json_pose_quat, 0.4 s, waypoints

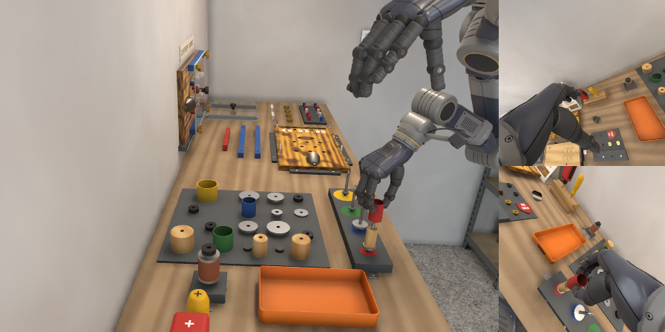R 348 -121 142, 0 0 -100, 99 13 0, 22, tips 16 28 124, 23 65 125, 6 65 125, -10 42 56, -22 41 51. L 506 106 461, 0 0 -100, -100 0 0, 96, tips 15 12 123, 21 -106 124, 4 -106 125, -13 -107 122, -28 -104 102. Base. Camera 821 569 574, -24 -88 -41, -97 24 4
{"right": {"position": [0.348, -0.121, 0.142], "rotation": [0.001, 0.659, 0.752, 0.000], "gripper": 0.022, "thumb": [0.016, 0.028, 0.124], "index": [0.023, 0.065, 0.125], "middle": [0.006, 0.065, 0.125], "ring": [-0.010, 0.042, 0.056], "little": [-0.022, 0.041, 0.051]}, "left": {"position": [0.506, 0.106, 0.461], "rotation": [0.000, 0.707, -0.707, -0.002], "gripper": 0.096, "thumb": [0.015, 0.012, 0.123], "index": [0.021, -0.106, 0.124], "middle": [0.004, -0.106, 0.125], "ring": [-0.013, -0.107, 0.122], "little": [-0.028, -0.104, 0.102]}, "base": [0.000, 0.000, 0.000]}

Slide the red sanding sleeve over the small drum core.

{"right": {"position": [0.349, -0.122, 0.129], "rotation": [-0.001, 0.656, 0.755, 0.000], "gripper": 0.007, "thumb": [0.016, 0.038, 0.122], "index": [0.023, 0.060, 0.124], "middle": [0.006, 0.060, 0.124], "ring": [-0.011, 0.042, 0.056], "little": [-0.021, 0.040, 0.052]}}
